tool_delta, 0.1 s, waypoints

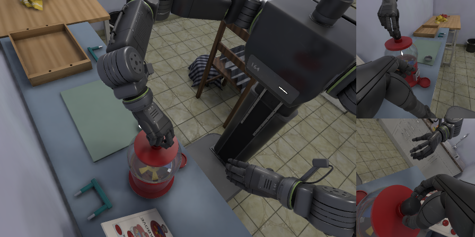R 18 461 270, -1 100 0, 82 1 -57, 37, tips 12 14 105, 20 63 105, 5 64 105, -8 34 55, -17 32 50. L 265 487 212, 12 82 56, 98 0 -22, 81, tips 13 10 103, 18 -89 104, 3 -90 105, -11 -90 102, -24 -88 86. Base. Camera 1528, 13 80 58, 99 -16 0

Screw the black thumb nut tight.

R501502499499501480501t500500500i500500500m500499500r500500500l499500499 L500501500500500499500 B500500500
